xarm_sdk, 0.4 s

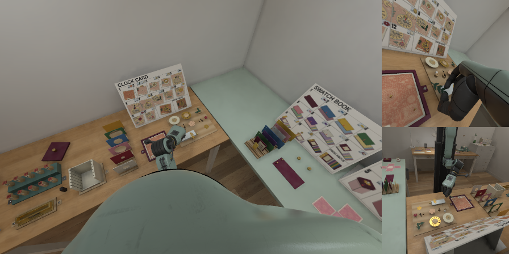R 537 -70 58, 14 -9 -99, 76 -63 16, 6, tips 22 37 129, 24 71 130, 8 54 78, -14 50 69. Base. Camera 98 -21 832, 53 -17 -83, -30 -96 0
arm.set_servo_cartesian([537.1, -70.0, 57.6, 170.5, -0.9, 50.6])
arm.set_gripper_position(46)
arm.move_thumb(22.3, 37.0, 128.6)
arm.move_index(24.4, 70.9, 130.2)
arm.move_middle(8.0, 53.6, 78.2)
arm.move_ring(-14.0, 50.2, 69.4)
base.move(0.0, 0.0, 0.0)

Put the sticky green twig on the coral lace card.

arm.set_servo_cartesian([544.4, -36.4, 58.7, 165.9, 3.1, 76.4])
arm.set_gripper_position(0)
arm.move_thumb(22.8, 39.9, 127.1)
arm.move_index(25.0, 67.2, 128.5)
arm.move_middle(8.0, 53.2, 78.5)
arm.move_ring(-13.5, 49.8, 70.1)
